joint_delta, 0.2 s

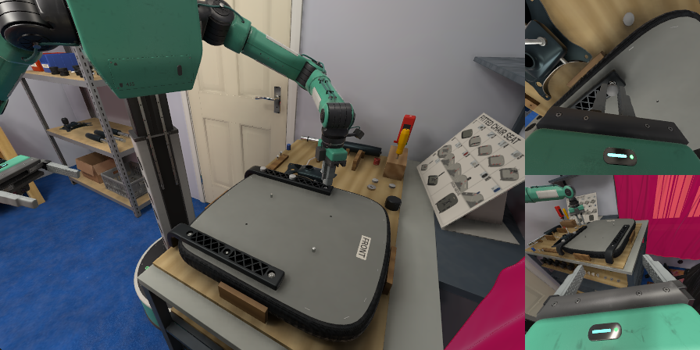R joints -56 30 27 129 -62 48 -89, 292 -317 229, 63 73 -26, 76 -65 -1, 110. L joints 41 54 -58 97 62 -83 100, 545 357 121, 0 0 -100, 89 -45 0, 20. Torso joints 806. Base. Camera 947 -195 523, -70 51 -51, 59 80 -1

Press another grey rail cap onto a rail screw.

L494495498491494509497480 B500500500
